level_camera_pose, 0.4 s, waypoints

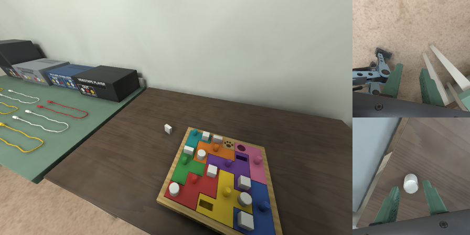R 684 331 264, -1 100 1, -91 0 -41, 41. L -504 265 -94, 1 100 0, -31 0 95, 31. Base. Head -3 40. Camera 378, 0 65 76, 100 0 0
R671583316499600501409500459041 L374566227501600500469500595031 B500500500 E500500

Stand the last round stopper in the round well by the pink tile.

R671587315499600501409499458041 L374566227500600500468500595031
